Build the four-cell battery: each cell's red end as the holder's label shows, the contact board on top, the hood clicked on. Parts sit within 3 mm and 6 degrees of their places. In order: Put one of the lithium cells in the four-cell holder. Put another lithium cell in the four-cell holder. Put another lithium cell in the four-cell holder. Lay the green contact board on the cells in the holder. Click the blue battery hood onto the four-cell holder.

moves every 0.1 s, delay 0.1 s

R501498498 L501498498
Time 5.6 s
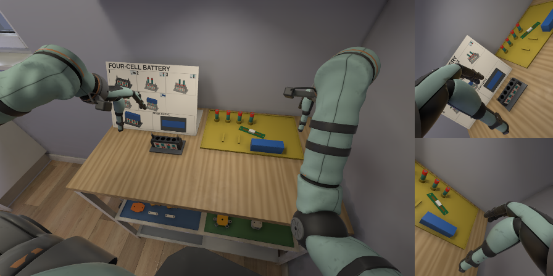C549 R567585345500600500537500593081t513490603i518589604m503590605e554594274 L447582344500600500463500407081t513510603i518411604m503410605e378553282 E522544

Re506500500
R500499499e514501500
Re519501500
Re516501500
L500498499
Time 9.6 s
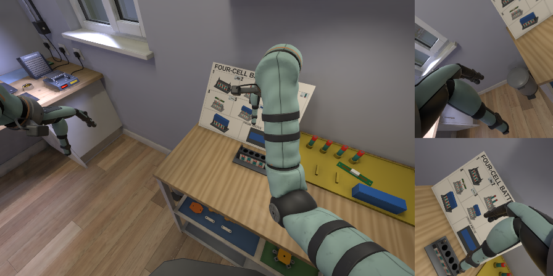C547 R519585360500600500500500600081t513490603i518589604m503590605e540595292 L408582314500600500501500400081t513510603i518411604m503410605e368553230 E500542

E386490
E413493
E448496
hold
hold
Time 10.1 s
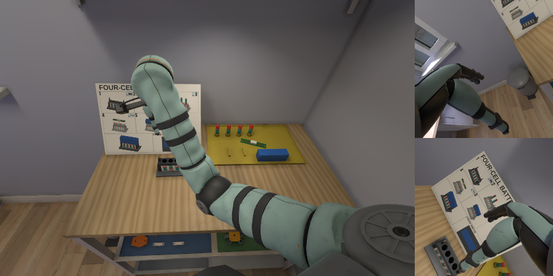C544 R462586354500600500457500590081t513490603i518589604m503590605e509596301 L381583265500600500543500410081t513510603i518411604m503410605e381554172 E475540

hold
hold
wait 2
R509500504t500503501i500497501m500497500e507501506 L502498504501501496500t500497501i500503501m500503500
R517501509t500509501i500491501m500491500e516503513 L504498510503502491500t500492501i500509501m500509500
R524502515500501500500t500512501i500489501m500488500e524504518 L505497516504502487500t500488501i500511501m500512500
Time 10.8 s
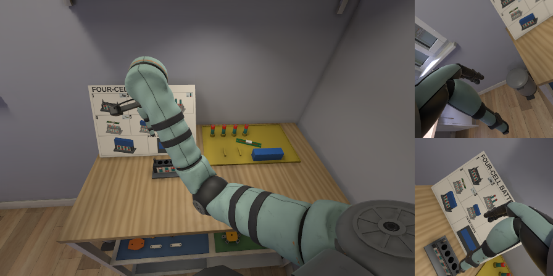C544 R463586355500600500456500590081t513491604i518588605m503588605e512597304 L381583265505600501543499410081t513509604i518412605m503412605e381554172 E474540

R530503519t500512500i500488500m500488500e531504522 L506497520505502484500t500488500i500512500m500512500
R535504521500501500500t500511500i500490500m500488500e539503525 L506498522505503483500t500489500i500511500m500512500
R538505523t500511500i500489500m500488500e546500527 L506498522506504482500t500489500i500511500m500512500
R539505524500501500500t500514500i500488500m500488500e546498523 L506497521506503482500t500487500i500512500m500512500
R539505524t500512500i500489500m500488500e538499515 L507498521506503482500t500488500i500511500m500512500
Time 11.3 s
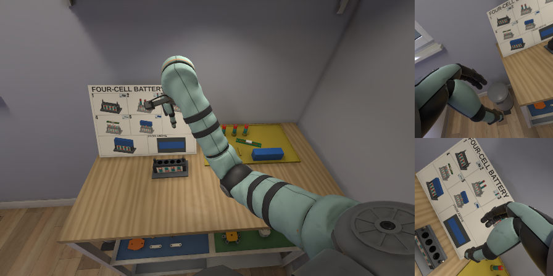C544 R480589366501600500457500591049t513508605i518570606m503570605e534598316 L384582277536593509537494407049t513492605i518431606m503430605e378555179 E474540

R538506524499501501500t500511500i500489500m500489500e531500509 L507499521506503482500t500489500i500510500m500511500
R537507525t500503500i500494500m500495500 L506499521506503482500t500497500i500506500m500505500
R537508526500502500500t500503500i500496500m500496500 L506499522506503482500t500497500i500504500m500504500
R537509527t500502499i500497499 L507499522505503482500t500500499m500501500
R535512528501501500500t501510498i500492498m500496499 L507499522505503482500t500493498i500506498m500503499
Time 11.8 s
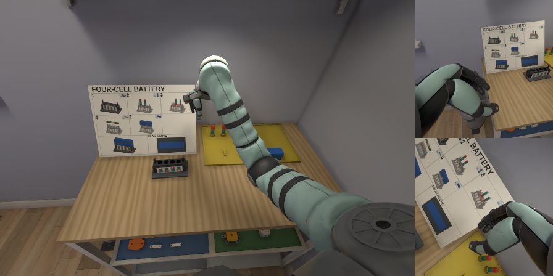C544 R500594381500600499460501592026t513519605i518558606m503558605e550598320 L388582289566573514529492404027t513482605i518442606m504442605e376569192 E474540

R532514528501501500500t500501500i500499500m500499500 L507499522506503483500t500498500i500501500m500501500
R528518529500502500500t500507499i500496499m500497499 L507499521506502483500t500496499i500503499m500502499
R523521530500502500500t499497501i500504501m500501500 L507499521505502482500t501491498i500505499m500504499
R515526529501502500500 L507500522505503482500t500500501i500498500m500499500
R507530528501502500500 L508500522506503482500
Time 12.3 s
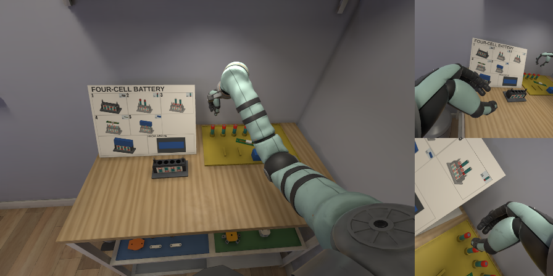C544 R514604397500600499462501593018t513524604i518554605m503556605e558595322 L392581302588545515520493402015t513474603i518448604m504445604e378581206 E474540

R501532525501502500500t500498500 L508500522506503482500i500495501
R498533521 L507500522505503483500
R497532516 L507500521505502483500t500501500e517523531
R498529511501501501500 L508499519505502484500e520524531
R498523505 L507499515504502487500e517517526
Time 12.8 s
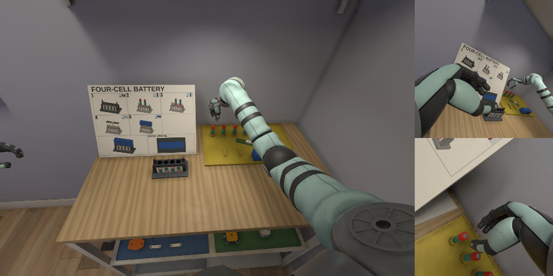C544 R515622410500600499464501593023t512522604i518557605m503557605e555593323 L396581314598512513513498401023t513478605i518443605m504443605e386593221 E474540

R499516501 L505499510503501491500e513510519
R499507499 L503499504
R500501498 L502499500500500499500
hold
hold
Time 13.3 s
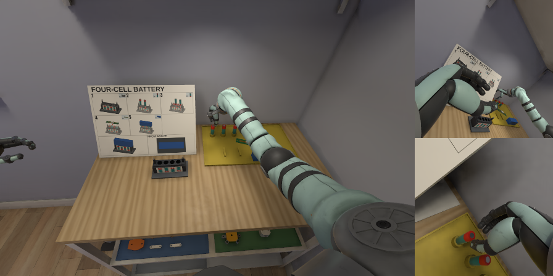C544 R514629411500600500465500594023t512522604i518557605m503557605e554594323 L397581318599500511511500401023t513478605i518443605m504443605e389596226 E474540

hold
hold
R500497498 L501497499
L501496498
hold
hold
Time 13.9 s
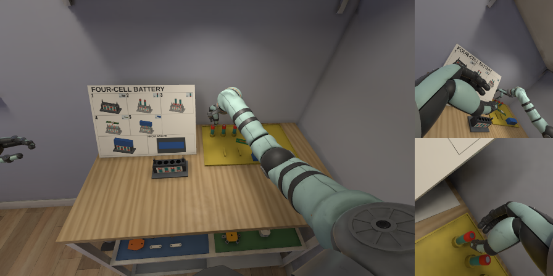C544 R514629411500600500465500594023t512522604i518557605m503557605e554594323 L397580318599500511511500401023t513478605i518443605m504443605e389596226 E474540

hold
R499507500
R498516500
R499518500
R500515499
R501508498
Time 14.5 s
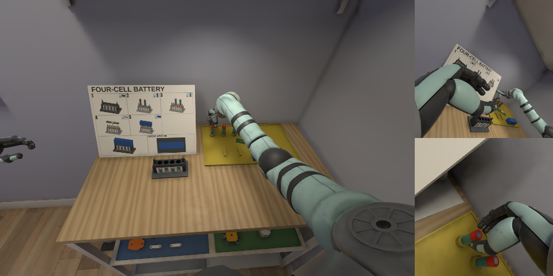C544 R513636411500600499465500594023t512521604i518557605m503557605e553594322 L397580318599500511511500401023t513478605i518443605m504443605e389596226 E474540

R501501498
hold
hold
Rt500503500i500497500m500498500
Rt500505500i500495500m500496500
Ri500495500m500496500
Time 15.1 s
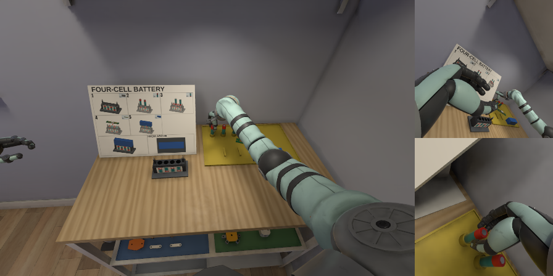C544 R513637411500600500465500594019t512523604i518555605m503555605e553595322 L397580318599500511511500401023t513478605i518443605m504443605e389596226 E474540

Rt500504500i500495500m500496500
Rt500504500i500494500m500496500
Rt500499500i500499500m500496500
Rm500495500
Rt501505499i500496499m500500499
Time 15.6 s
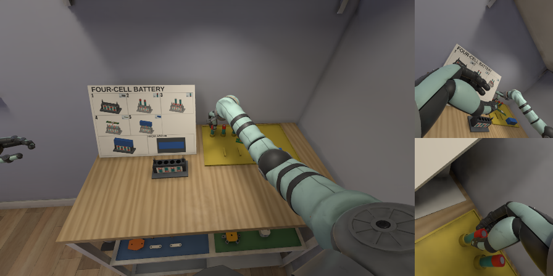C544 R513637411500600500465500594014t512524605i518552606m503550605e553595322 L397580318599500511511500401023t513478605i518443605m504443605e389596226 E474540

Rt501510497i500493498m500500499
Rt501508498i500495498m500502499
R501497499t500507498i499495498m500499499
R501488499i499494498
R500477499
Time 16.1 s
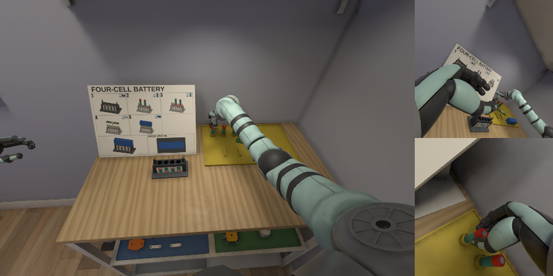C544 R513635411499600500465500594012t512527604i518550605m503552605e553594322 L397580318599500511511500401023t513478605i518443605m504443605e389596226 E474540

R500466497500501500500t501507499
R500456495500503500500
R498450491500504500500t501508498m500497499
R496449485500504500500t501509497i500494498
R493453475500504500500
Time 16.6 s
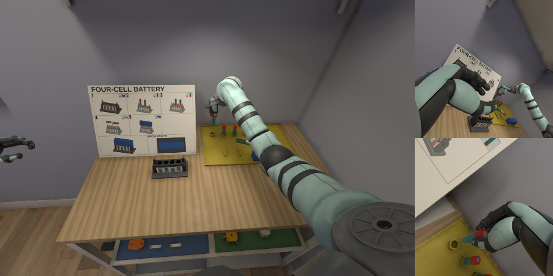C544 R512613407499600500470499595011t512527604i518550605m503552605e553593324 L397580318599500511511500401023t513478605i518443605m504443605e389596226 E474540

R490460467499505500500i499493498
R483472461499506500500
R476483457499506499500
R470495457499505499500
R466503459499504500500
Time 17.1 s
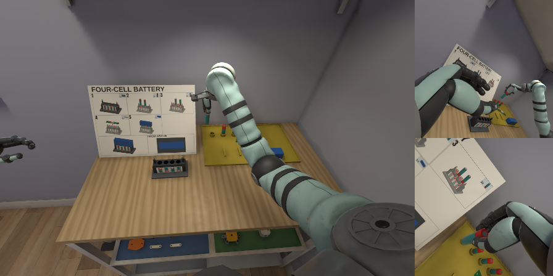C544 R502600387499600501480499598011t512527604i517550606m503551605e545600318 L397580318599500511511500401023t513478605i518443605m504443605e389596226 E474540

R464508461499504500500
R463511462499503500500e480511485
R463513464499503500500e491506492
R465515465499504500500e495502496
R468515468500504500500e496500499
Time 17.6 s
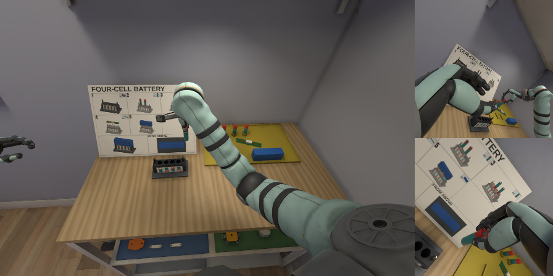C544 R482607367500600500487500599011t512527604i517550606m503551605e537606310 L397580318599500511511500401023t513478605i518443605m504443605e389596226 E474540

R473516473500503500500e497499500
R484516483499502500500e499500499
R493513491e501501499
R498507496
R501502499
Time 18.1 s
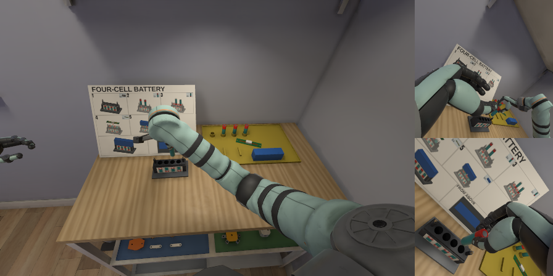C544 R473615358500600500491500600011t512527604i517550606m503551605e536606310 L397580318599500511511500401023t513478605i518443605m504443605e389596226 E474540

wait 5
R502498500
hold
hold
R499506499501500500500
R497514500
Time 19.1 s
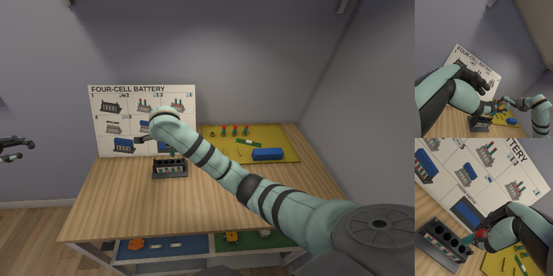C544 R473616359500600500490500600011t512527604i517550606m503551605e537607310 L397580318599500511511500401023t513478605i518443605m504443605e389596226 E474540

R498517500501500501500
R500517499
R502512499
R502507500
R501504499
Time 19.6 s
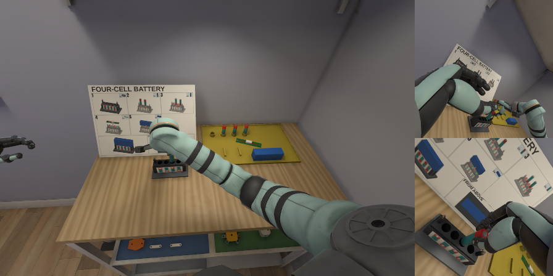C544 R472624359500600501491499600011t512527604i517550606m503551605e540608309 L397580318599500511511500401023t513478605i518443605m504443605e389596226 E474540

R501503499
hold
hold
hold
R501505499
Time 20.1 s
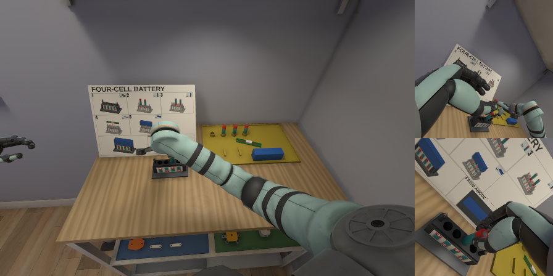C544 R472626359499600501490499600011t512527604i517550606m503551605e540608309 L397580318599500511511500401023t513478605i518443605m504443605e389596226 E474540

R501511499
R501515500
R501516499
R502514499
R502510499
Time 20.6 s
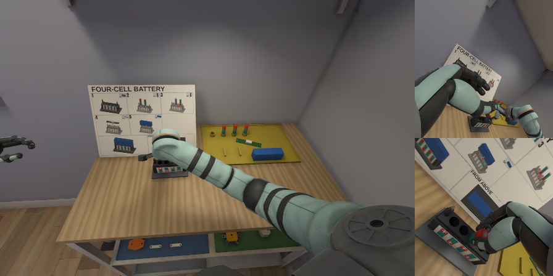C544 R472634359499600501491499600011t512527604i517550606m503551605e542610308 L397580318599500511511500401023t513478605i518443605m504443605e389596226 E474540

R502504500e503498503
hold
R501498499
hold
Rt500507498i500495498
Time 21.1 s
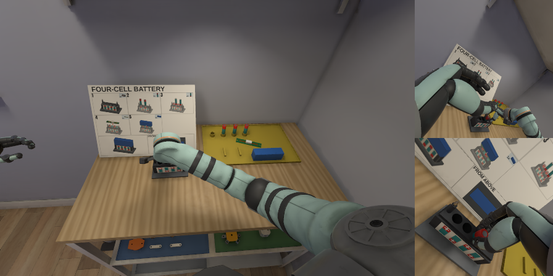C544 R472636359499600501490499600011t512527604i517550606m503551605e543609308 L397580318599500511511500401023t513478605i518443605m504443605e389596226 E474540

R501499499t500502500i500498500m500499500
R501500499t500499500i500501500m500501500
R501499500t500499500i500501500m500502500
R501496500t500498500i500502500m500502500
R501488499t500498500i500503500m500503500
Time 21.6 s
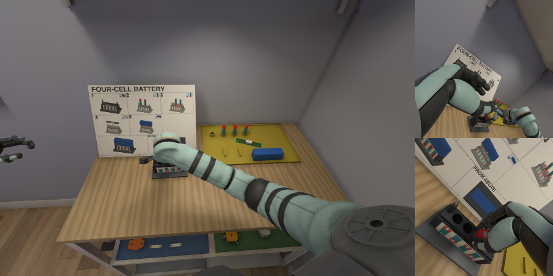C544 R472636359499600501490499600015t512525604i518551606m503553605e543609308 L397580318599500511511500401023t513478605i518443605m504443605e389596226 E474540

R502479500t500496500i500504500m500504500
R505468502500501500500t501498500i500505500m500502500
R509463507500503500500t501498500m500502500
R520471518500505500500e501490510
R531482528500505499500e513489514
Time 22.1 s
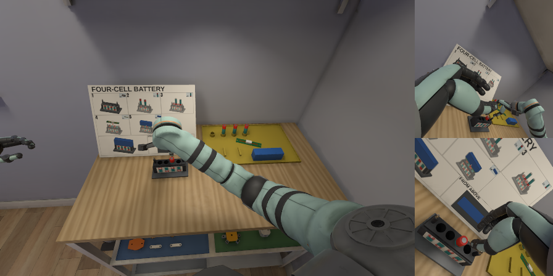C544 R476621363499600501495499600022t512522604i518557606m503557605e541607311 L397580318599500511511500401023t513478605i518443605m504443605e389596226 E474540

R537491533500505499500e520490514
R539497535500505500500e523490513
R539499535500505500500m501500500e523489512
R538498534500504500500e522489512
R538498534500504500500e520488511
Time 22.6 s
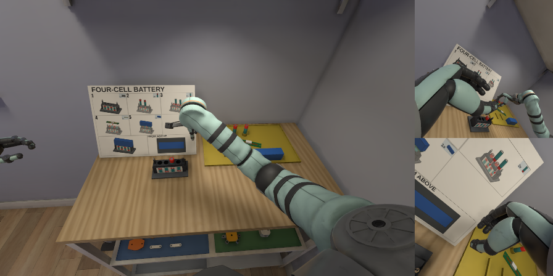C544 R496619382500600500503500600023t513522604i518557606m504557605e553601317 L397580318599500511511500401023t513478605i518443605m504443605e389596226 E474540

R538499534500505500500e518486510
R538498534500505500500
R538499534500504500500
R539500534501504500500
R537501533501505500500
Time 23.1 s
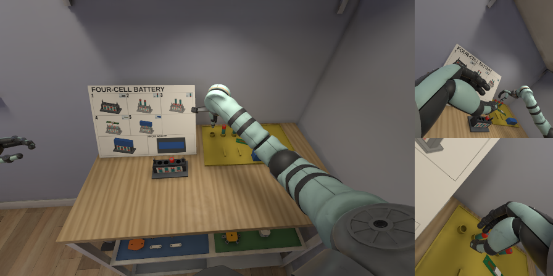C544 R517620402500600499512501599023t513522604i518557606m504557605e561593323 L397580318599500511511500401023t513478605i518443605m504443605e389596226 E474540

R531509528501504500500
R524517521501503500500
R515518512
R506515504
R501508500
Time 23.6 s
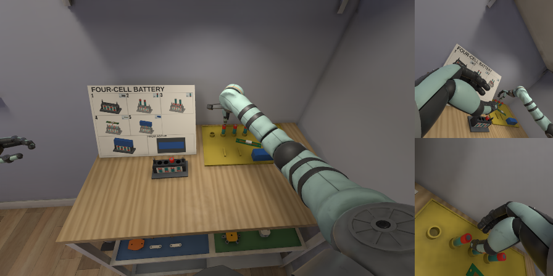C544 R528628412500600500517500599023t513522604i518557606m504557605e562590325 L397580318599500511511500401023t513478605i518443605m504443605e389596226 E474540

R500502498
hold
hold
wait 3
R499498498
hold
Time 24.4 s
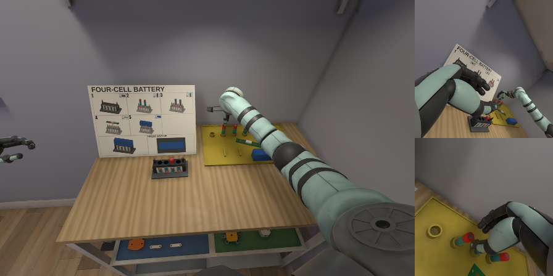C544 R527629412500600500516500599023t513522604i518557606m504557605e562590324 L397580318599500511511500401023t513478605i518443605m504443605e389596226 E474540

hold
hold
R500508499
R499517500
R499518499
R500515499
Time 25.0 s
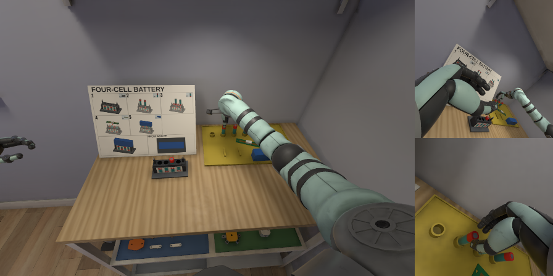C544 R527634412500600500517500599023t513522604i518557606m504557605e561592324 L397580318599500511511500401023t513478605i518443605m504443605e389596226 E474540

R501508499
R501501498
hold
hold
Rt500503500i500495499m500498500
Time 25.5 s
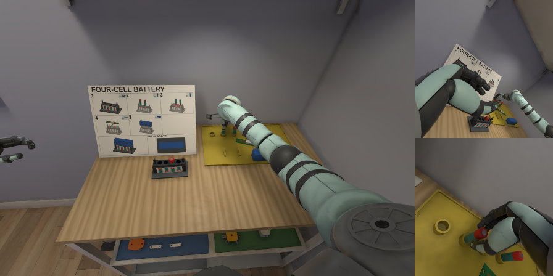C544 R527637412500600500516500599023t513522604i518557606m504557605e560592324 L397580318599500511511500401023t513478605i518443605m504443605e389596226 E474540

Rt500505500i500493499m500496500
hold
Rt500504500i500495500m500496500
Rt500499500i500501500m500496500
Rm500496500
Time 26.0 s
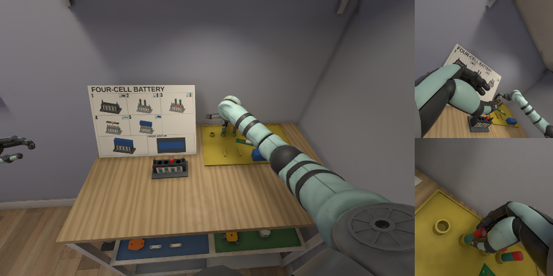C544 R527637412500600500516500599015t512525605i518552606m504552605e560592324 L397580318599500511511500401023t513478605i518443605m504443605e389596226 E474540

Rm500496501
Rm500498500
Rt501505499i500497499m500500499
Rt501506499
R500497499
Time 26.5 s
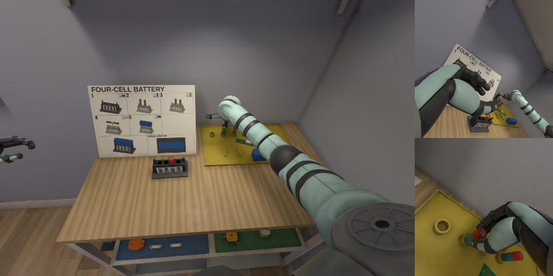C544 R527637412500600500516500599014t513525604i518552605m504550605e560592324 L397580318599500511511500401023t513478605i518443605m504443605e389596226 E474540

R500489499t500505499i500496500m500499500
R500479499t500505499i499496499m500498500
R499467497500499500500t500505499i499495499
R496459494500497500500t500506498i499494498m500497499e505490506
R488458488500496500500t501507498
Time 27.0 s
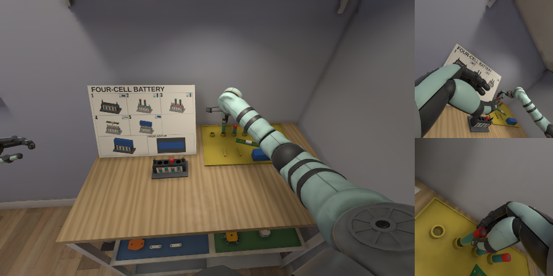C544 R526624411500600500514500599013t512526604i517552605m504550605e563590325 L397580318599500511511500401023t513478605i518443605m504443605e389596226 E474540

R479461481499495500500t501508498i500494498
R470470475499495500500t501509498i500493498
R464480470500496500500
R462489468500496500500
R461495467499496500500
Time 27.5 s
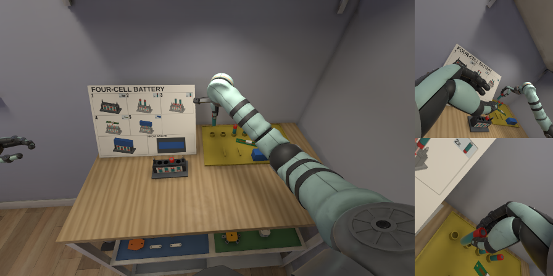C544 R509611398500600501506499600012t512526604i518551605m504549605e558592324 L397580318599500511511500401023t513478605i518443605m504443605e389596226 E474540

R460498466499496500500
R461499466499497500500e479508494
R461499466500497500500
R461498467500496500500
R461498467499496501500
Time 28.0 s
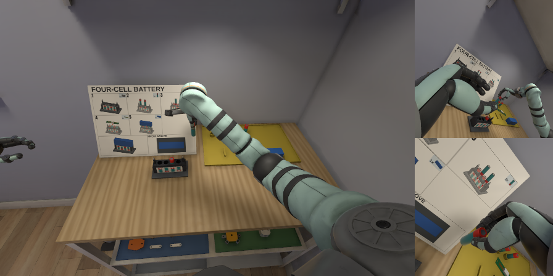C544 R488611380500600501499499600012t512526604i518551605m504549605e546598319 L397580318599500511511500401023t513478605i518443605m504443605e389596226 E474540

R462498467499496501500
R462498467500496500500
R463499468500497500500e473500491
R466501470500497500500e479497495
R472503475499497500500e486494499
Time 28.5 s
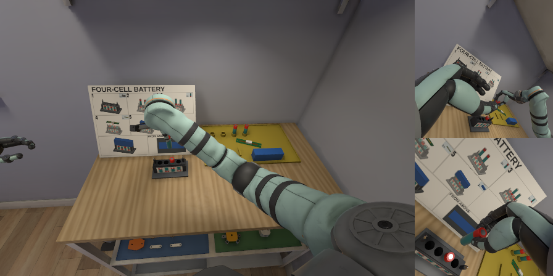C544 R467611362500600500493500600012t512526604i518551605m504549605e532600314 L397580318599500511511500401023t513478605i518443605m504443605e389596226 E474540

R482507484e493496501
R492509492500499501500
R499506497
hold
hold
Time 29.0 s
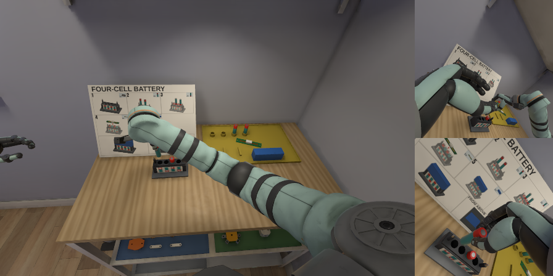C544 R461615358500600500491500600012t512526604i518551605m504549605e530599314 L397580318599500511511500401023t513478605i518443605m504443605e389596226 E474540

hold
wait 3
R503498500
hold
hold
R501499499
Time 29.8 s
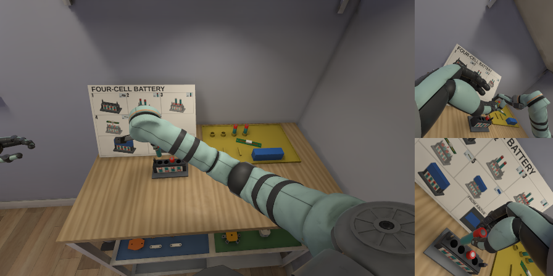C544 R461615358500600500491500600012t512526604i518551605m504549605e531599314 L397580318599500511511500401023t513478605i518443605m504443605e389596226 E474540

hold
R501502499
R501510499501500502500
R500516499501500503500m500499500
R501518499
R502515499
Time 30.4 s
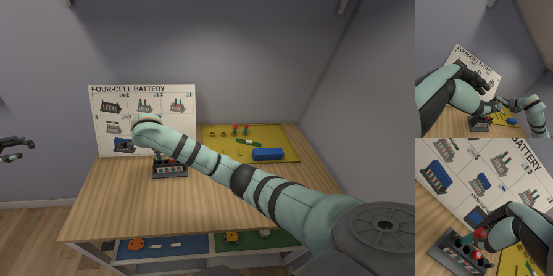C544 R461622358497600501491499600012t512526604i518551605m504550605e533601313 L397580318599500511511500401023t513478605i518443605m504443605e389596226 E474540

R501510499
R501505500
R501504499
R501503499
hold
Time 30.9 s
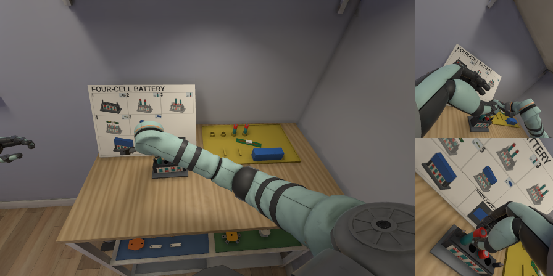C544 R461626358497600501491499600012t512526604i518552605m504550605e534602313 L397580318599500511511500401023t513478605i518443605m504443605e389596226 E474540

hold
hold
R502504499
R502510499
R501514500
R501516500
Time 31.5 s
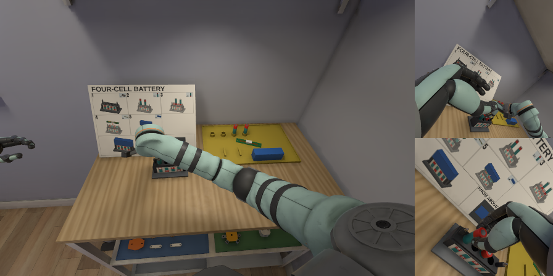C544 R461630358497600501491499600012t512526604i518552605m504550605e535603312 L397580318599500511511500401023t513478605i518443605m504443605e389596226 E474540

R502514499e504500501
R502510499
hold
R501500499
hold
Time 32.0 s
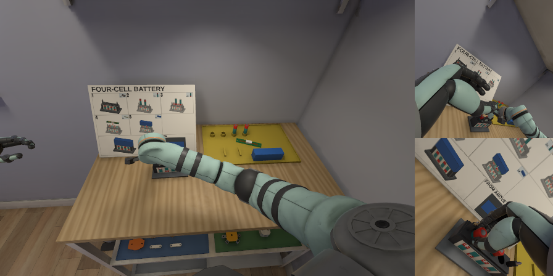C544 R461636358497600501491499600012t512526604i518552605m504550605e536604312 L397580318599500511511500401023t513478605i518443605m504443605e389596226 E474540

hold
Rt501507498i499494498
R501499500t500502500i500498500m500499500
Rt500499500i500501500m500501500
R501497499t500499500i500501500m500502500
